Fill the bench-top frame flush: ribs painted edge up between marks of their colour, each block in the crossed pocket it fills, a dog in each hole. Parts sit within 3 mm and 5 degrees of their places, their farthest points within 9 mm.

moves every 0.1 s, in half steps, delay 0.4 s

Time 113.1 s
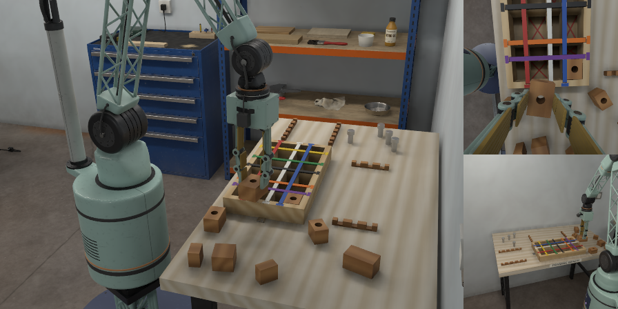C526 R509674577499600497587500451054e442500614

R538510607508490499500
R531518587
R520524557
R509524531
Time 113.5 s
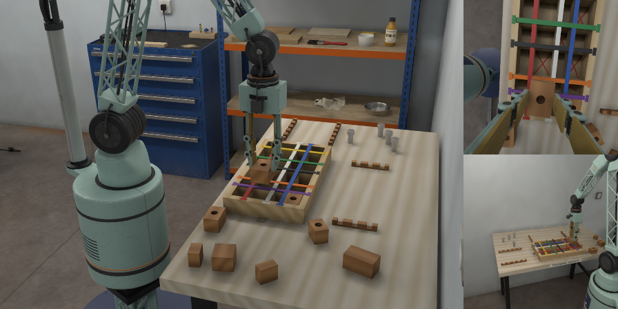C526 R518674602499600497593499463054e444499623

R501516510
R501508502
hold
hold
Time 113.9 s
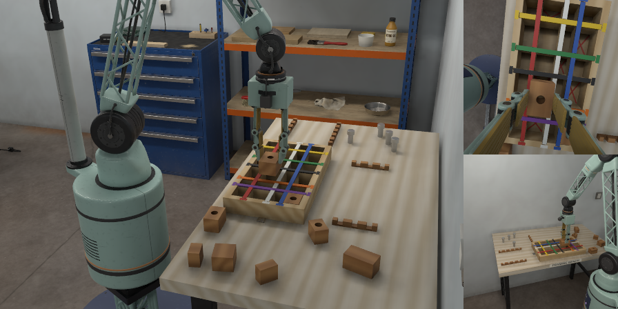C526 R524678618499600498594500466054e451501628

hold
R500502500
R500504500
R500508500
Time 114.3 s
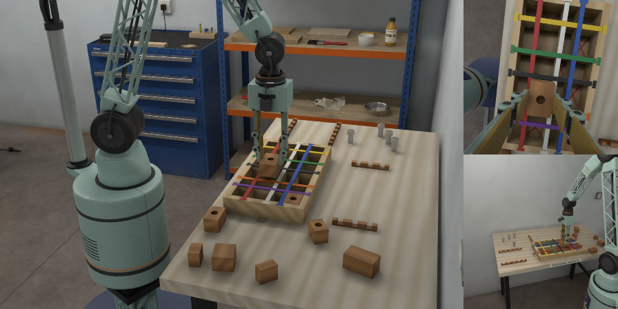C526 R524679618500600500594500466054e452501628

R500510500
R500512500499500498500
R500510500
R500510500
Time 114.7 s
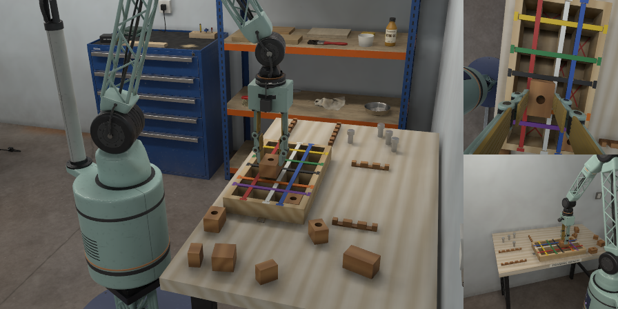C526 R524680618500600500594500466054e453502628

R500510500
R500512500
R500512500
R500512500
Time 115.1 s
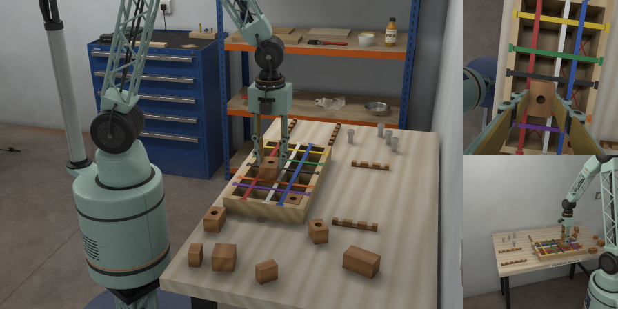C526 R524682618500600500594500466054e455502628

R500510500
R500510500
R500510500
R500512500
